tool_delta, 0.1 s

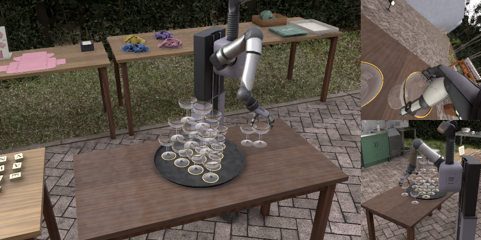R 387 887 1544, 0 100 0, 100 0 -10, 81, tips 13 -11 103, 18 82 106, 3 83 105, -11 82 102. Base. Camera 1055, -1 48 88, 100 3 0

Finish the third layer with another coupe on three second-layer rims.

R498487432500500501485t498530503i499483502m500494500r501493501 B500500500
